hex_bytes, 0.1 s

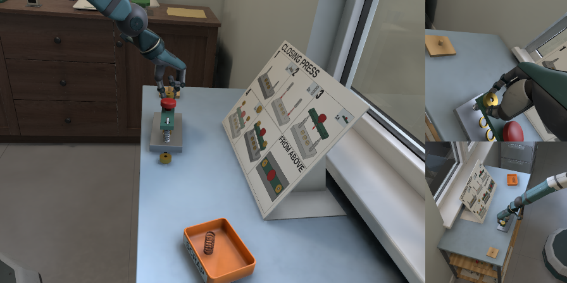R -81 405 924, 0 100 0, 87 0 49, 13, tips 9 26 124, 21 63 126, 7 44 71. Camera 502, 5 51 86, 99 -10 0

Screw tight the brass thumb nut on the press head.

800800800800800800FFF80E8028017F57FB80C800800800
